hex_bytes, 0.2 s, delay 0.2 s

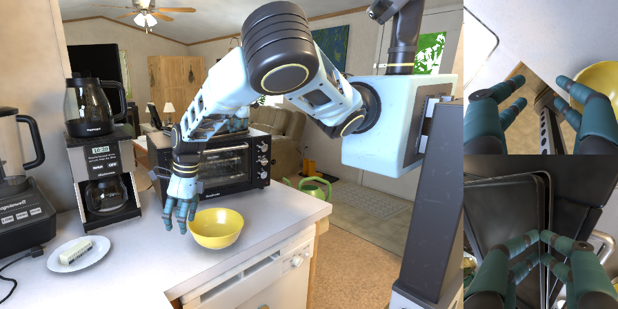R 6 222 1099, -29 88 39, 53 48 -70, 0, tips 19 -7 130, 19 6 129, -19 6 130, -19 -7 131. L -135 353 581, -16 99 3, 19 0 98, 40, tips 18 28 131, 19 -28 131, -19 -28 131, -19 28 131. Camera 1434, 0 29 96, 100 2 0

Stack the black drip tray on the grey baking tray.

8058037FF800800800EA780079F8028008538058008638068007A8801800800800800800800A4B800800800800800800800800800800800800
